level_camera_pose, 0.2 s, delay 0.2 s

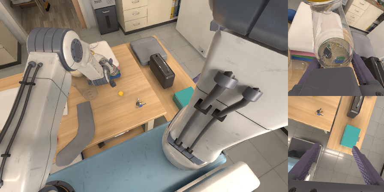R 210 374 342, -15 94 32, 79 -8 61, 80. L -216 606 620, -12 51 85, 79 -47 39, 59. Camera 1661, 0 83 55, 100 0 0
R552594335485594532579492561080 L446651405488551585579453539059

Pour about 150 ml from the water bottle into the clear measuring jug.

R553594335 L444652404503539592562427529056
